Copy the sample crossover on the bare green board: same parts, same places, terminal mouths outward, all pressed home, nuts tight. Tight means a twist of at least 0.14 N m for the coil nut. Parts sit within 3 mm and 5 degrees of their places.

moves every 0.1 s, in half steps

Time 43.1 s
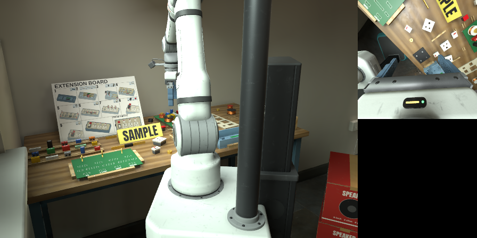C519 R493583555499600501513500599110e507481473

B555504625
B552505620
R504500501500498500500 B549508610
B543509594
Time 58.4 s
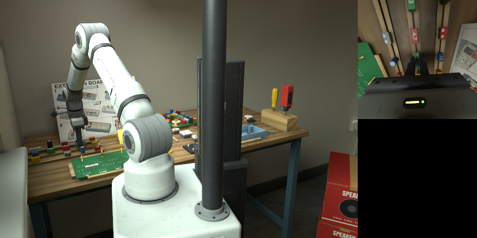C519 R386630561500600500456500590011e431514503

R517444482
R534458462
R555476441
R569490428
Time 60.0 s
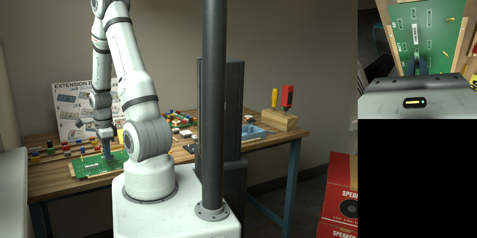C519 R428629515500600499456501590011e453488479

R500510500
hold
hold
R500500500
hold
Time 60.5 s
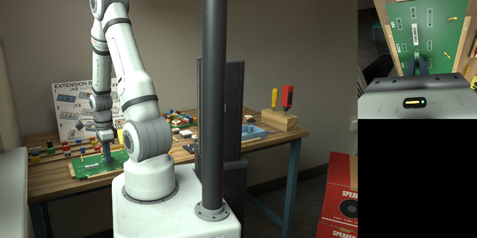C519 R428630515500600500456501590011e452489480

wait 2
R500502500
R500506500
R500510500
R500512500
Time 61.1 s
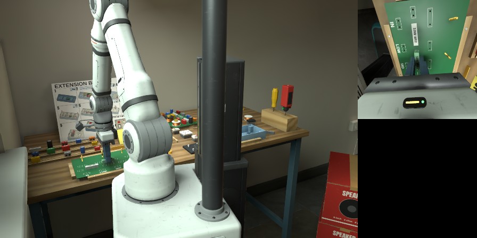C519 R428631515500600500456501590011e451489481

R500512500
R500512500
R500512500
R500514500
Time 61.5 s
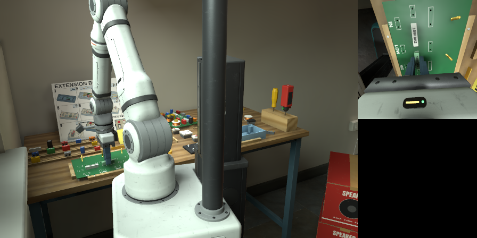C519 R428633515500600500456500590011e450490483

R500518500
R500516500
R500500500
hold
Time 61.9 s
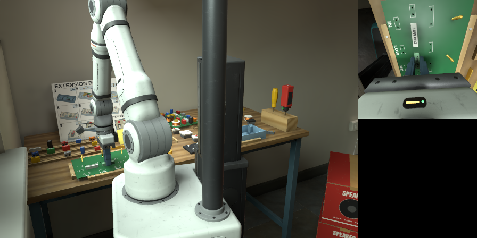C519 R428634515500600500456500590011e450491483

hold
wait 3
R500500500500500500510
R500500500500502500509
hold
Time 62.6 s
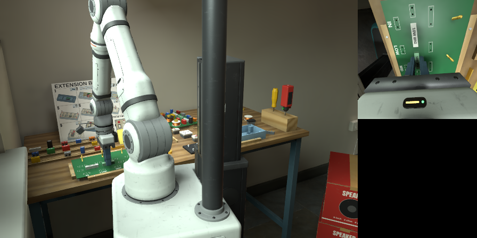C519 R428634515500600500457500590016e450491483

hold
hold
R500492500
R500478500
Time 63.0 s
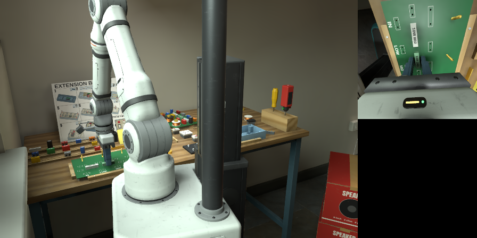C519 R428633515500600500457501590020e450491483

R494462502
R485450507
R460454519
R426470532500498500506
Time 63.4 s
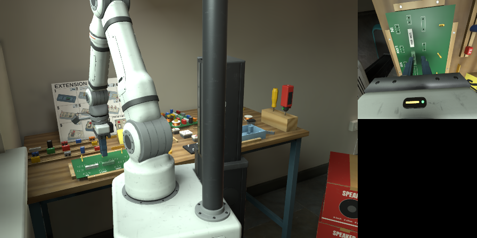C519 R423624518500600500457500590020e453487477

R396488543
R384498550500500500500
R380500551
R378500551
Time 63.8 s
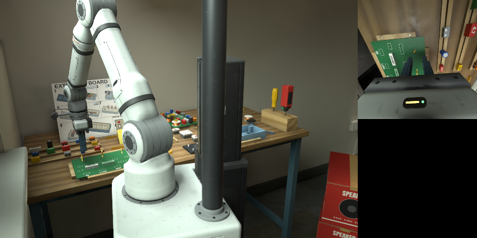C519 R399623528501600500456501590026e442493482

R378500551
R378502553
R378500553
R378500551
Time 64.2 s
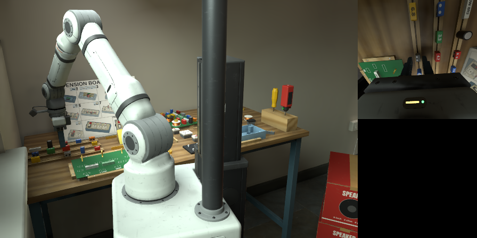C519 R373623539501600499456501590026e428505489

R380500551
R380502551
R384504550
R393508547
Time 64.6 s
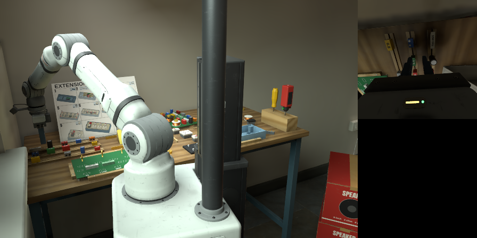C519 R349623550501600499456501590026e414522495

R413516538
R438528528
R465532515
R485526507
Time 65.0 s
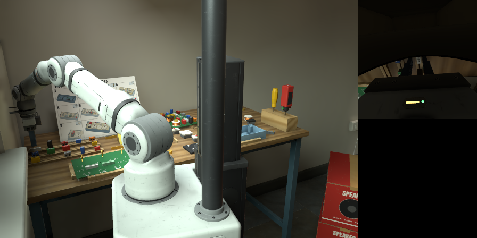C519 R337629555500600499456501590026e406540499

R499514503
R500506500
hold
R500502500
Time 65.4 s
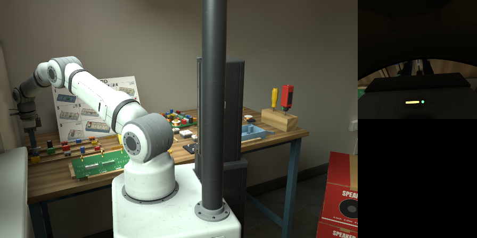C519 R337630555500600500456500590026e406541500

hold
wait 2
R501510502
R501520502502498499500
R501522502
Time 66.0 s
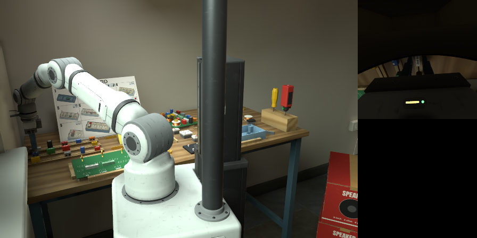C519 R337632555500600500456500590026e405542500

R502518499
R503510501
hold
hold
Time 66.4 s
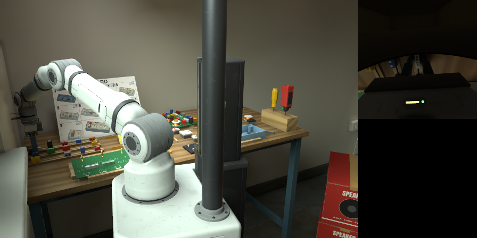C519 R338635555500600500456500590026e405543500

R500500500501500502474
hold
R500498500500500500500
hold
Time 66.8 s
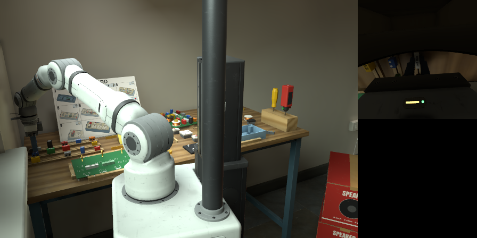C519 R338635555500600501456499590012e405543500

hold
hold
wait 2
R500488500
R500472500
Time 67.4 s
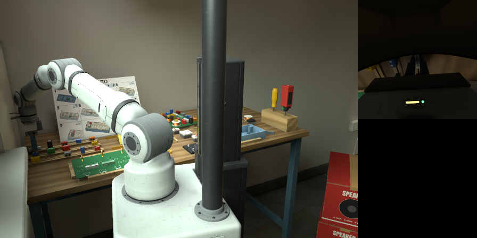C519 R337633555500600501456499590011e405542500

R502452499
R508442498
R529446491
R555460482
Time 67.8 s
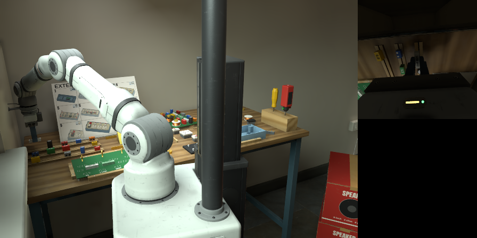C519 R341623554500600501455499590011e408534498

R586476475
R609488467
R621496464
R622498461
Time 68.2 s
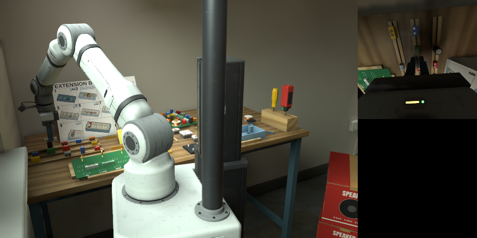C519 R364621547499600501456499590011e420515494

R622498461
R621500464
R621500464
R621500464
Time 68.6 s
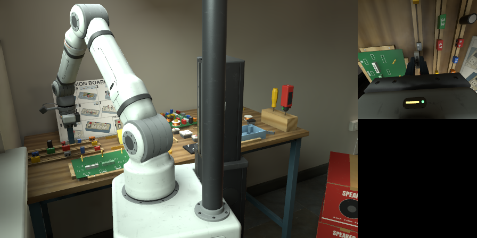C519 R389621539499600501456499590011e434501489

R620498462
R620498462
R620498462
R621500464
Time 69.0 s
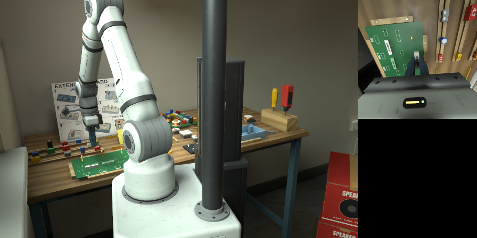C519 R414621531499600501456499590011e447492483

R619500464
R615502466
R603508467
R586518473
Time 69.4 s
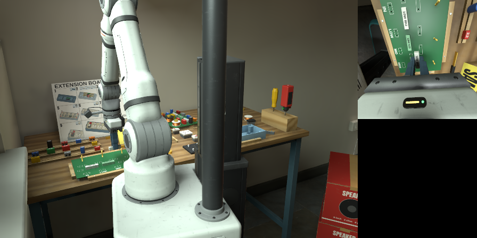C519 R437622524499600501456499590011e459486478

R555532482497500499500
R529540493
R510534499
R502522499
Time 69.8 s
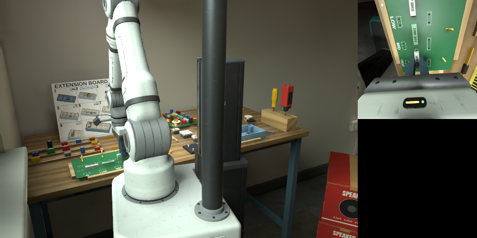C519 R442629522500600500456500590011e460488482

R500510500
R500506500
hold
hold
R500500500
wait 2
R500502500
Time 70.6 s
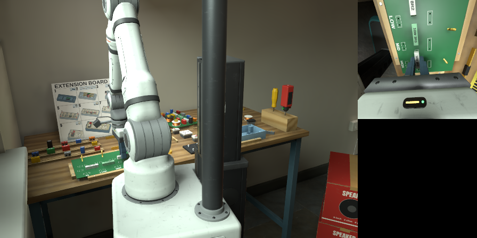C519 R443630522500600500456500590011e459489484

R501506502
R501510502
R500510500
R500510500
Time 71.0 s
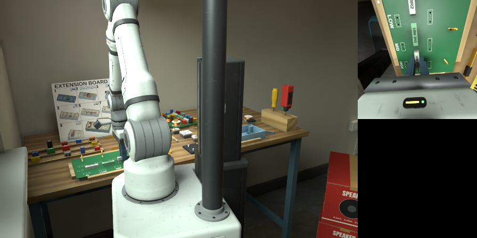C519 R443632522500600500456500590011e459490485

R500510500
R500514500
R500516500
R500518500500500500500
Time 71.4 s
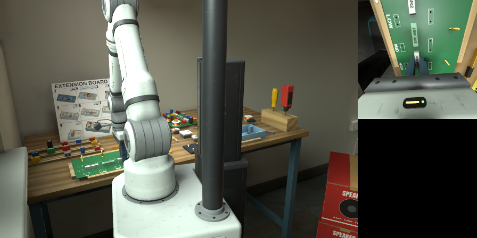C519 R443633522500600500456500590011e458490487

R500516500
R500500500
hold
hold
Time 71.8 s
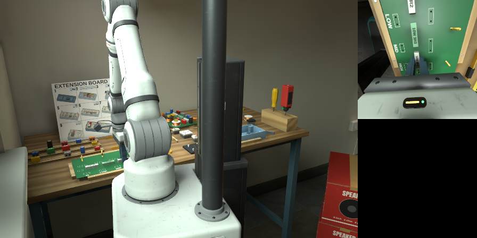C519 R443634523500600500456500590011e458491487

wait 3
R500500500500500500510
R500500500500500500509
hold
hold
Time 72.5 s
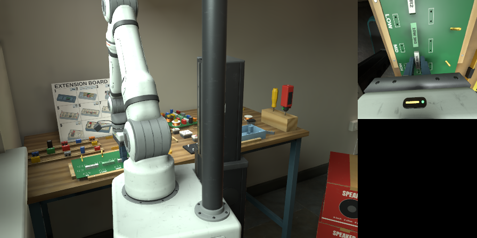C519 R443634522500600500456500590020e458491487

hold
R500492500
R500482500
R499466503
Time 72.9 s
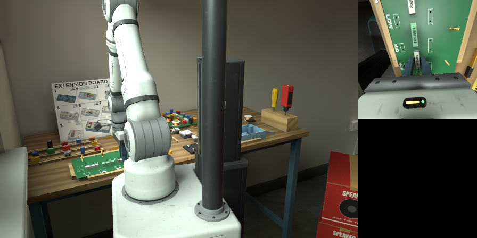C519 R443632523500600500456500590020e459490486

R494452506
R475452521
R452466540500500500506
R433484559
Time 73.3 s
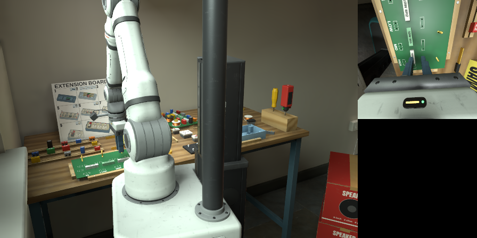C519 R438624527500600500456500590020e459487481

R421494569
R417498570
R416500573
R421504569
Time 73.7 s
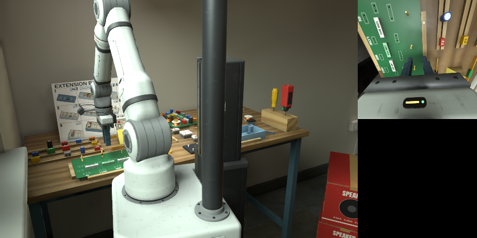C519 R421623541500600500456500590026e451494489

R426506563
R440514550
R459524536
R477526520
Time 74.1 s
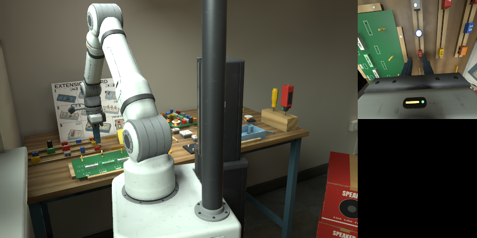C519 R409626552500600500456500590026e443501497

R490520509
R499512503
R502508499
hold
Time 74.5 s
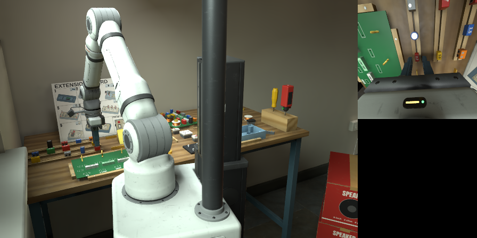C519 R407629554500600500456500590026e442504499

hold
R500500500
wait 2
R500502500
R502512499
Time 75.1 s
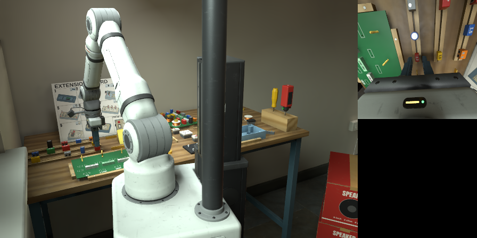C519 R407629553500600500456500590026e442504499

R502522499
R502526499500498500500
R500520500
R500512500
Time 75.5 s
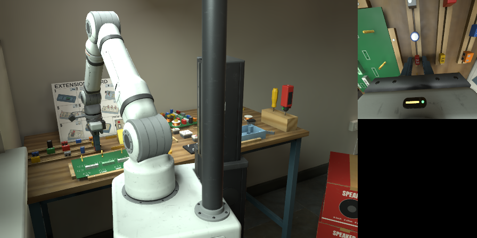C519 R408634553500600500455500589026e441506501

hold
hold
R500500500500500500474
hold
hold
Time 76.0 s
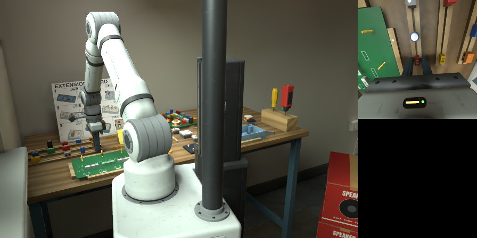C519 R408635553500600500455500589017e440506501

hold
hold
hold
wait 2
R500486500
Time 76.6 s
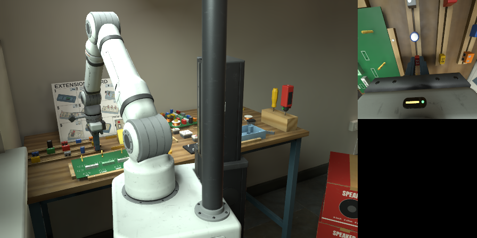C519 R408634553500600500455500589011e440506501

R500468500
R501450497
R503440491
R511448463
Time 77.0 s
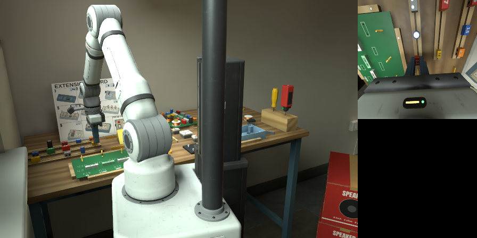C519 R408624552500600500455499589011e443501497

R521462433
R529482405
R533494393499502498500
R534506395
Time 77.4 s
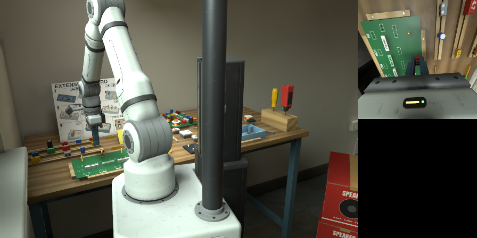C519 R414621532500600501456499590011e448492484

R529514407
R521530435
R511542463
R503536484
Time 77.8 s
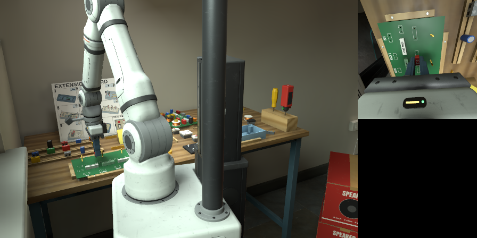C519 R417627520500600500456500590011e448490480

R501522496
R502512499
hold
R500504500
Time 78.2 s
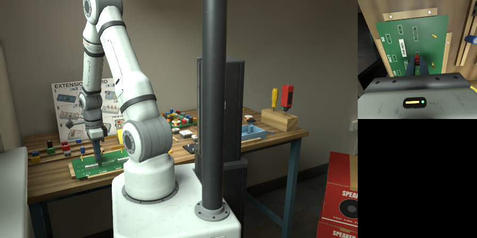C519 R418630520500600500456500590011e447491482

hold
hold
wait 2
R498502501
R496506501
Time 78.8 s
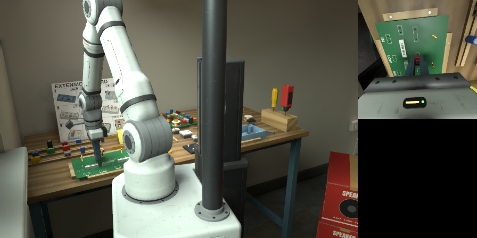C519 R417630520500600500456500590011e446492482

R496508501
R498510501
R500512500
R500512500
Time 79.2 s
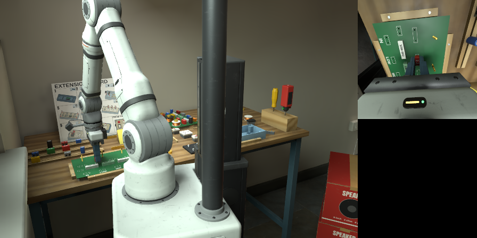C519 R417632520500600500456500590011e445493484

R500514500
R500518500
R500518500
R500518500
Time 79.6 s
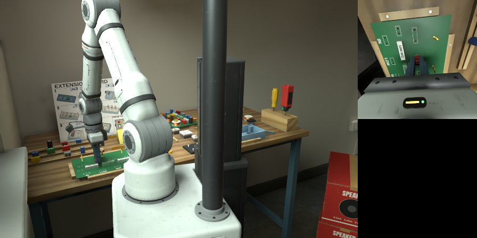C519 R417634520500600500456500590011e444494485

R500500500
hold
hold
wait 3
R500500500500500500510
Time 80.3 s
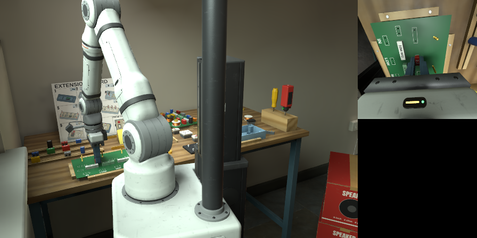C519 R417634520500600500456500590011e444494485

R500500500500500500509
hold
hold
hold
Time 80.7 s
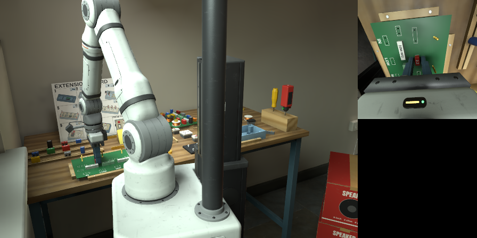C519 R417634520500600500456500590020e444494485

R500490500
R500476500
R495460506
R488450516
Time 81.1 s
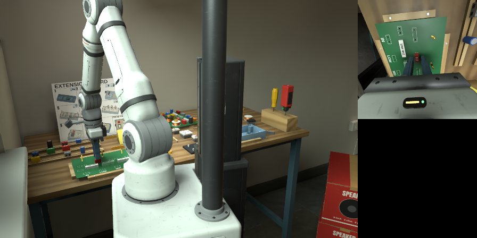C519 R416628521500600500456500590020e447491482

R471458541
R453474570500500500506
R440490588
R434498596
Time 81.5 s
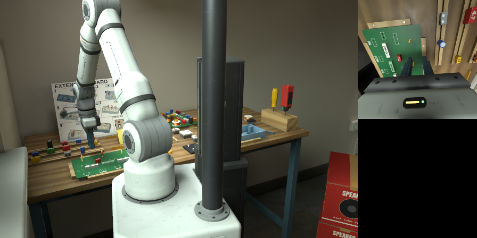C519 R407623536500600500456500590026e445494485

R432500597
R433500599
R432500597
R432500597
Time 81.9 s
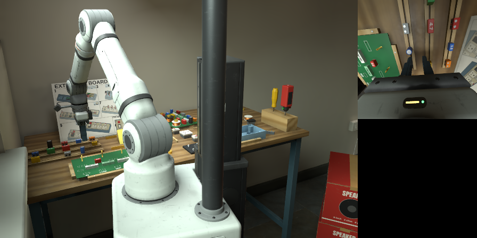C519 R393623556500600500456500590026e437505496

R434504595
R438506589
R450514573
R463524554
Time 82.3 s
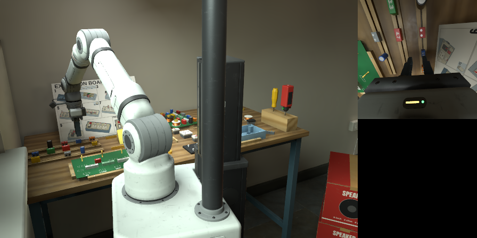C519 R381625573500600500456500590026e430519507

R479526532
R490522514
R498512501
R499508498
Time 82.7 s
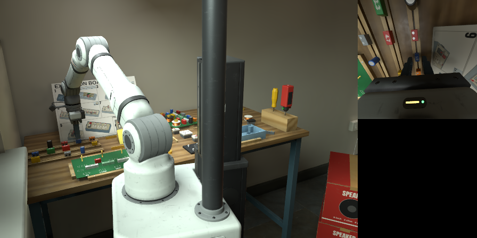C519 R379629576500600500456500590026e427525510

hold
hold
hold
R502512499
R502526499
